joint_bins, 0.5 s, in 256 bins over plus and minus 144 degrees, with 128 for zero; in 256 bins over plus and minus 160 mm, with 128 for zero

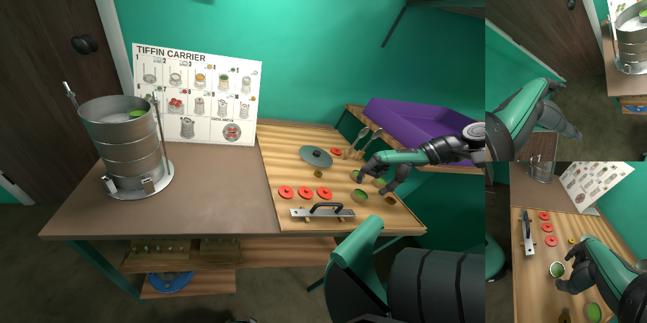R joints 137 135 -95 96 107 -99 -49, 218 -587 70, -8 20 -98, 93 36 0, 29, tips 14 16 125, 15 77 126, 6 43 74, -10 40 66, -22 39 59. L joints 105 72 -53 127 82 -97 51, 458 244 247, 0 0 -100, -100 0 0, 96, tips 15 12 123, 21 -106 124, 4 -106 125, -13 -107 122, -28 -104 102. Torso joints 149. Base. Head -35 29. Camera 185 -52 394, 57 -50 -66, -56 -82 15

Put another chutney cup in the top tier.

129 131 123 129 126 131 126 96 128 124 128 128 133 128 128 128 128 128 128 128 128 128 128 128 128 128 128 128 128 128 255 128 128 128 128 128 128 128 128 128 128 128 128 128 128 128 128 128 128 128 128 128
